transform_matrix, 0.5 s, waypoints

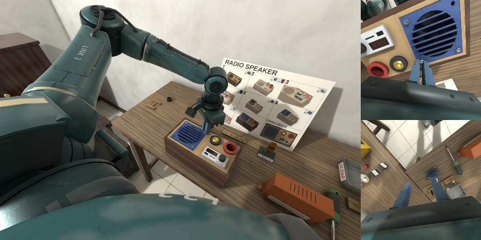R 335 -435 1063, 1 0 -100, 36 93 1, 49. L 434 183 916, 0 0 -100, 52 86 0, 8. Base. Head 37 45. Camera 94 49 1321, 56 43 -71, 61 -80 0
right matrix: -0.932 0.363 0.007 0.335 0.363 0.932 0.004 -0.435 -0.005 0.006 -1.000 1.063; gripper: 0.049
left matrix: -0.855 0.518 0.000 0.434 0.518 0.855 0.000 0.183 0.000 0.000 -1.000 0.916; gripper: 0.008
base: 0.000 0.000 0.000
head: 0.651 0.786

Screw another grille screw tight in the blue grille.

right matrix: -0.932 0.363 0.007 0.334 0.363 0.932 0.004 -0.435 -0.005 0.006 -1.000 1.063
left matrix: 0.113 0.994 -0.001 0.427 0.994 -0.113 -0.001 0.181 -0.001 -0.001 -1.000 0.916; gripper: 0.023
head: 0.637 0.786
